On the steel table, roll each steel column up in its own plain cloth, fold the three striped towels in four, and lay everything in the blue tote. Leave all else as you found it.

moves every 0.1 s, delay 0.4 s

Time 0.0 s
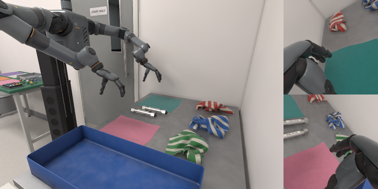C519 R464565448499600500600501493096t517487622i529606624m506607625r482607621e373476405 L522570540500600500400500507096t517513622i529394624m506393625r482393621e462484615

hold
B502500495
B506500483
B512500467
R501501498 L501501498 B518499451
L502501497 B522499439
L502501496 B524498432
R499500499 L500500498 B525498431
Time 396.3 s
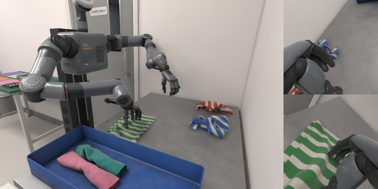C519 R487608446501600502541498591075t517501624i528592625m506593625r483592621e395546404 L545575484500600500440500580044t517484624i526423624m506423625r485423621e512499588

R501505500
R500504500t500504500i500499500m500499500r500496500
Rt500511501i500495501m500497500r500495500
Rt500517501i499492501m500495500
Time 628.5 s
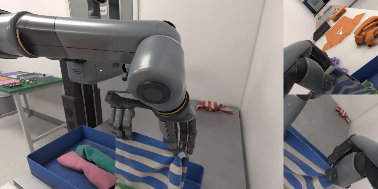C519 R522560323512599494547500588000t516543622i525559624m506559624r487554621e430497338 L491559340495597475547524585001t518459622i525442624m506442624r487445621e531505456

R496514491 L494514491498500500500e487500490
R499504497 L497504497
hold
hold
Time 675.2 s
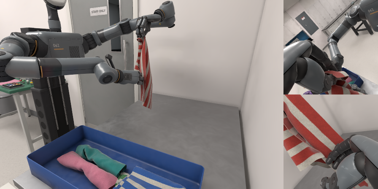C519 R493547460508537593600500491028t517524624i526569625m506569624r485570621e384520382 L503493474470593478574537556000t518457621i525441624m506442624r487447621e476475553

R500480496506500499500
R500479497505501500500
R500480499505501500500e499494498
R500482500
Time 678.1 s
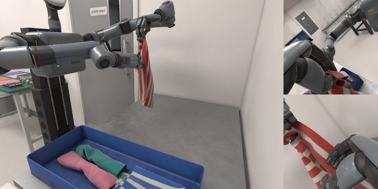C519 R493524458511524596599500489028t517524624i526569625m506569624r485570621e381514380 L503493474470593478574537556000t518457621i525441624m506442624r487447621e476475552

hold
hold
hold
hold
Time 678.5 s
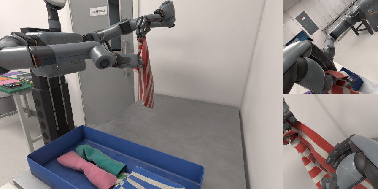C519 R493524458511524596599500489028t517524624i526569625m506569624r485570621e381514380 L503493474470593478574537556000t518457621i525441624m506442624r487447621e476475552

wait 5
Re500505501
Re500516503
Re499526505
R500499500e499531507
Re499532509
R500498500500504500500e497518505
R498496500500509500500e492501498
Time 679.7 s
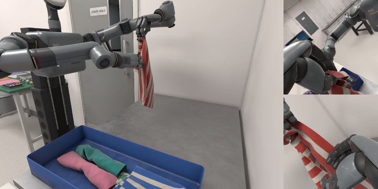C519 R493525458510524596599500489028t517524624i526569625m506569624r485570621e381520381 L503493474470593478574537556000t518457621i525441624m506442624r487447621e476475553

R496493502500511499500e490501497
R496493504500511499500e493516504
R497493504501512500500e495529510
R498493503501512500500e497534515
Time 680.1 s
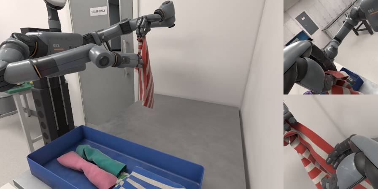C519 R493524458516525596599501483028t517524624i526569625m506569624r485570621e379528383 L503493473470593478574537556000t518457621i525441624m506442624r487447621e476475552

R498494503501512499500e499533518
R498495503500512499500e501531519
R498496504500512500500e503529520
R499497504501512500500e504526520
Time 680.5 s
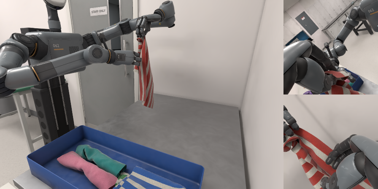C519 R492521460530525592595500469028t517524624i526569625m506569624r485570621e377534384 L503493474470593478574537556000t518457621i525441624m506442624r487447621e476475552

R499497504501512499500e505523520
R499498504500511500500e506520520
R499499505500508500500e505514516
R500499506
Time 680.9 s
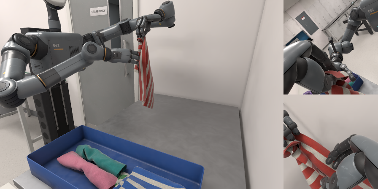C519 R492519461546524585588500452028t517524624i526569625m506569624r485570621e377547392 L503493474470593478574537556000t518457621i525441624m506442624r487447621e476475553

R501500505
R501500505
R501500506
R502500507
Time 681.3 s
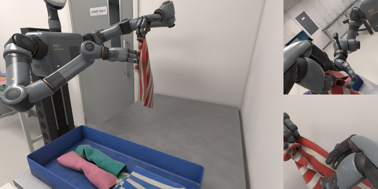C519 R492519463557524578581500441028t517524624i526569625m506569624r485570621e379555400 L503493474470593478574537556000t518457621i525441624m506442624r487447621e476475552

R502500508
R502500508
R502499505
hold
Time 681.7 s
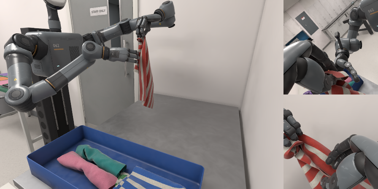C519 R493519465557524578581500441028t517524624i526569625m506569624r485570621e381556402 L503493473470593478574537556000t518457621i525441624m506442624r487447621e476475553

R500500500
hold
hold
R501500502
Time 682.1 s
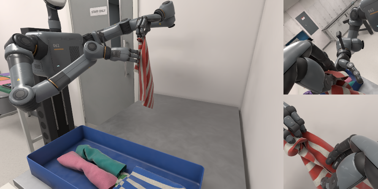C519 R494518468557524578581500441028t517524624i526569625m506569624r485570621e383557404 L503493474470593478574537556000t518457621i525441624m506442624r487447621e476475553

R503500504
R504500505
R503500506
R503500506
R503500505
R503500505
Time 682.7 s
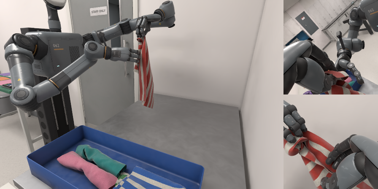C519 R494519469557524578581500441028t517524624i526569625m506569624r485570621e384557405 L503493474470593478574537556000t518457621i525441624m506442624r487447621e476475553

R503500505
R503500505
R502500505
R502501505
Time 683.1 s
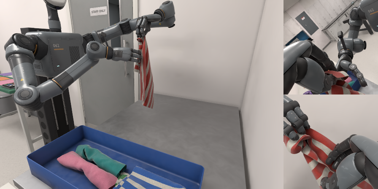C519 R496519471557524578581500441028t517524624i526569625m506569624r485570621e386557407 L503493474470593478574537556000t518457621i525441624m506442624r487447621e476475553

R502502505
R501502505
R501501504
R501502504
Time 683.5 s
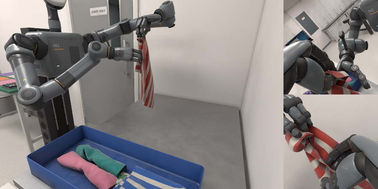C519 R497519473557524578581500441028t517524624i526569625m506569624r485570621e387557408 L503493474470593478574537556000t518457621i525441624m506442624r487447621e476475553

R501502505
hold
hold
hold
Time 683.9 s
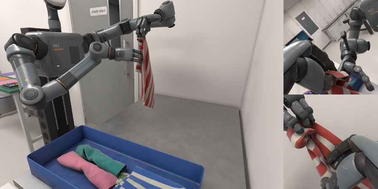C519 R498520475557524578581500441028t517524624i526569625m506569624r485570621e389558410 L503493474470593478574537556000t518457621i525441624m506442624r487447621e476475553

R499500500
hold
hold
hold
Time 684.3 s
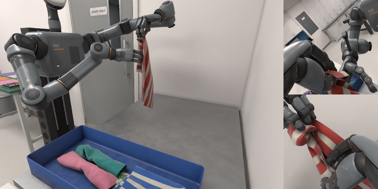C519 R498520476557524578581500441028t517524624i526569625m506569624r485570621e389558410 L503493474470593478574537556000t518457621i525441624m506442624r487447621e476475553

hold
hold
hold
hold
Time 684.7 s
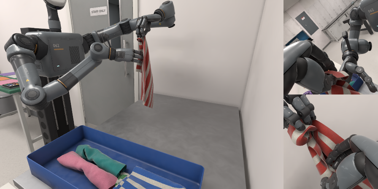C519 R498520476557524578581500441028t517524624i526569625m506569624r485570621e389558410 L503493474470593478574537556000t518457621i525441624m506442624r487447621e476475553

hold
hold
hold
hold
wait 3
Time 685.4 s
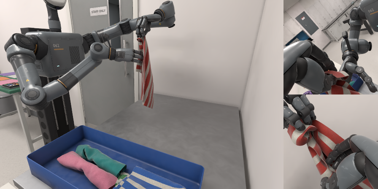C519 R498520476557524578581500441028t517524624i526569625m506569624r485570621e389558410 L503493474470593478574537556000t518457621i525441624m506442624r487447621e476475553

hold
hold
hold
R500503501502499498500
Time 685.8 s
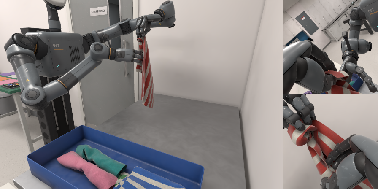C519 R498520476557524578581500441028t517524624i526569625m506569624r485570621e389558410 L503493474470593478574537556000t518457621i525441624m506442624r487447621e476475553

R500505501504498497500e492505501
R500507501505497497500
R500507501505497497500
R500507501505497496500
R500507501505497496500
R500507501
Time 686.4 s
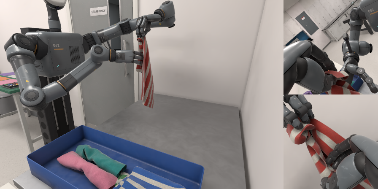C519 R498522477556518581582500443028t517524624i526569625m506569624r485570621e386560411 L503493474470593478574537556000t518457621i525441624m506442624r487447621e476475553

R499507501
R499507501
R499507501
R499507501
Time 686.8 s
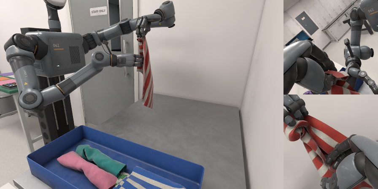C519 R498525477553511584584500446028t517524624i526569625m506569624r485570621e383563413 L503493474470593478574537556000t518457621i525441624m506442624r487447621e476475553

R500507501
R500508500
R499507500
R499504500
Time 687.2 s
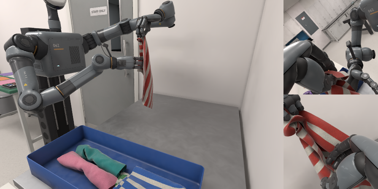C519 R497528478553511584584500446028t517524624i526569625m506569624r485570621e381565414 L503493474470593478574537556000t518457621i525441624m506442624r487447621e476475553

hold
R500500500
hold
hold
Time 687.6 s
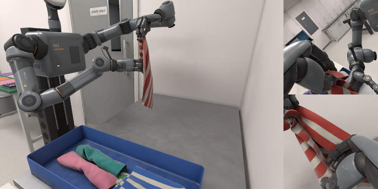C519 R497531478553511584584500446028t517524624i526569625m506569624r485570621e380566415 L503493474470593478574537556000t518457621i525441624m506442624r487447621e476475553

R499500502500502500500t500498500i500502500m500502500r500502500
R498500503500504501500t500497500i500503500m500503500
R498499503500504501500t500495500i500504500m500504500r500504500
R499499503499504501500t500498500i500502500m500502500r500502500
R499500503499505501500t500496500i500504500m500504500r500504500
R498500503499505500500t500498500i500502500m500502500r500502500
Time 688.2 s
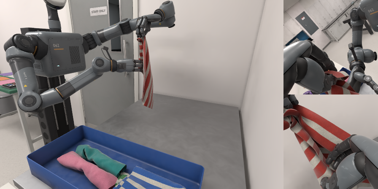C519 R497531478554511583584500445029t517524624i526569625m506569624r485570621e379567416 L503493473470593478574537556000t518457621i525441624m506442624r487447621e476475553

R498500503499505500500t500495500i500505500m500505500r500505500
R498500504499505501500t500498500i500502500m500502500r500501500
R499500504499504501500t500494500i501505500m500506500r500505500
R499500503500504501500t500498500i500501500m500502500r500501500e501502507
